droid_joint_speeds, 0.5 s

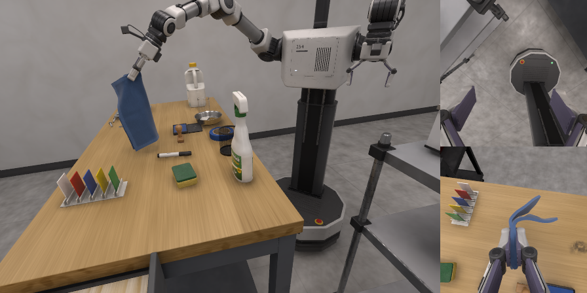R joints 130 15 56 -38 -36 -138, 799 -480 1224, 56 -37 -74, -55 -84 0, 5. L joints 163 0 124 0 -38 0, 433 248 1151, 0 0 -100, 0 -100 0, 96. Torso joints 734. Camera 1322 264 1339, -73 -52 -45, -55 83 -7

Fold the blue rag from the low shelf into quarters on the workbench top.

[0.15, 0.33, 0.35, -0.41, 0.23, 0.11, 1.00, 0.00, 0.00, 0.00, 0.00, 0.00, 0.00, 0.00, 0.000]
